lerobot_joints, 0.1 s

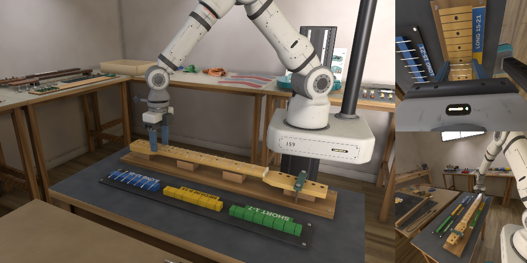R joints 56 38 102 0 39 -138, 363 -451 71, 0 -1 -100, -99 14 0, 54. Torso joints 543. Base. Camera 1168 -18 456, -88 -32 -35, -35 94 0
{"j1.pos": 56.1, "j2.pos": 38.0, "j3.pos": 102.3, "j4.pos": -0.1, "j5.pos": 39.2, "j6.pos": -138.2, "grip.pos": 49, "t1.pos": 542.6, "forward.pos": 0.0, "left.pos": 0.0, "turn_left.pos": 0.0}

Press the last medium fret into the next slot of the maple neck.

{"j1.pos": 56.1, "j2.pos": 38.6, "j3.pos": 102.1, "j4.pos": 0.0, "j5.pos": 39.1, "j6.pos": -138.1, "grip.pos": 40, "t1.pos": 542.3, "forward.pos": -0.1, "left.pos": 0.0, "turn_left.pos": 0.0}
